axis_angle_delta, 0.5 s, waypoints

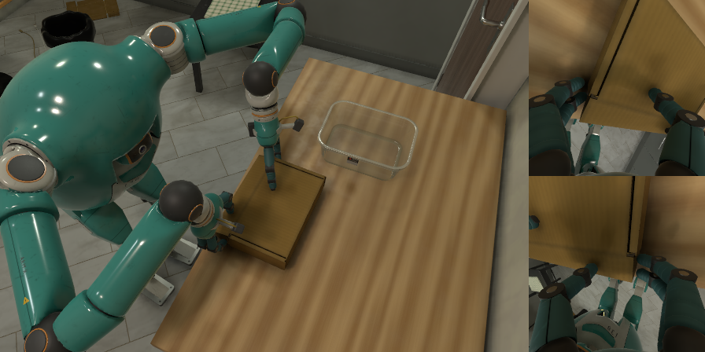R 444 -74 39, 3 37 -93, 12 -92 -37, 55, tips 0 -36 146, 12 36 147, -12 36 146. L 471 110 38, 28 -23 -93, 41 -85 33, 89, tips 0 54 145, 12 -53 147, -12 -51 147. Base. Camera 717 -402 818, -27 51 -82, 88 47 1

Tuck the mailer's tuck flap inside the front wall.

right position: 0.1 0.0 -0.4; rotation: -0.93 0.29 -0.23 0.4; gripper: 5.1; thumb: 0.0 0.3 -0.1; index: 0.0 -0.1 -0.1; middle: 0.0 0.0 0.0
left position: -0.1 0.1 -0.6; rotation: 0.81 0.57 -0.09 1.7; gripper: 7.4; thumb: 0.0 -0.9 0.1; index: 0.0 0.0 0.0; middle: 0.0 -0.1 -0.1
base: 0.0 0.0 0.0
